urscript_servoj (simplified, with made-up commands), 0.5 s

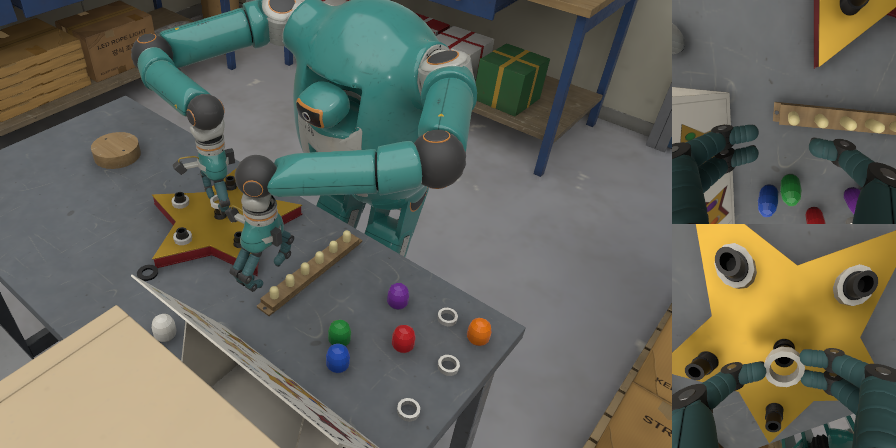R joints 82 46 -68 110 83 -91 -165, 405 -85 67, 0 1 -100, -42 -91 -1, 32, tips 0 -26 129, 12 23 131, -12 23 131. L joints 93 55 -80 90 -84 83 -123, 507 176 96, -1 1 -100, -100 -5 1, 48, tips 0 33 129, 12 -32 131, -12 -32 130. Torso joints 478. Base. Camera 1048 808 948, -57 -49 -66, -66 75 1
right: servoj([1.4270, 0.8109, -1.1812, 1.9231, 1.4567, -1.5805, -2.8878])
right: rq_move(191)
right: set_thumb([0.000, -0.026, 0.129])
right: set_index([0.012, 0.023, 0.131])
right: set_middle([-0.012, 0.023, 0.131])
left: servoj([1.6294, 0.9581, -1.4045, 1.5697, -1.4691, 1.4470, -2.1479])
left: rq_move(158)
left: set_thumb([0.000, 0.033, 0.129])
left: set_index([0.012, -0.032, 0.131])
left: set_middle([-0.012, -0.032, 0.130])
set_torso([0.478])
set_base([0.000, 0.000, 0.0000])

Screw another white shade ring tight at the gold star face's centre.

right: servoj([1.3822, 0.7892, -1.2091, 1.9073, 1.3909, -1.5522, -2.7756])
right: rq_move(221)
right: set_thumb([0.000, -0.017, 0.126])
right: set_index([0.012, 0.015, 0.128])
right: set_middle([-0.012, 0.015, 0.127])
left: set_index([0.012, -0.033, 0.131])
left: set_middle([-0.012, -0.033, 0.131])
